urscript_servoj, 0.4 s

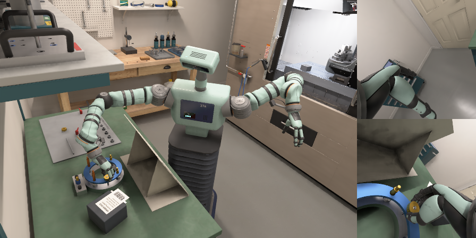R joints 75 75 -72 77 146 -68 -41, 563 -322 77, 0 0 -100, 41 91 0, 22, tips 13 22 104, 20 56 105, 5 58 105. L joints 77 141 -51 129 126 -79 67, 330 449 304, 0 0 -100, -91 -42 0, 81, tips 13 10 103, 18 -89 104, 3 -90 105. Torso joints 229. Base. Camera 1303 157 882, -85 -18 -50, -24 97 5
servoj([1.3061, 1.3104, -1.2533, 1.3464, 2.5406, -1.1849, -0.7199]) # right
rq_move(185) # right
set_thumb([0.013, 0.022, 0.104]) # right
set_index([0.020, 0.056, 0.105]) # right
set_middle([0.005, 0.058, 0.105]) # right
servoj([1.3406, 2.4522, -0.8849, 2.2451, 2.2053, -1.3828, 1.1707]) # left
rq_move(0) # left
set_thumb([0.013, 0.010, 0.103]) # left
set_index([0.018, -0.089, 0.104]) # left
set_middle([0.003, -0.090, 0.105]) # left
set_torso([0.229])
set_base([0.000, 0.000, 0.0000])

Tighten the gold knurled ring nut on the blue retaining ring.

servoj([1.4086, 1.4310, -1.4489, 1.6117, 2.0804, -0.7712, -0.0719]) # right
rq_move(232) # right
set_thumb([0.015, 0.041, 0.098]) # right
set_index([0.019, 0.045, 0.102]) # right
set_middle([0.005, 0.047, 0.101]) # right
servoj([1.3379, 2.4488, -0.8871, 2.2483, 2.1986, -1.3795, 1.1751]) # left
set_torso([0.230])
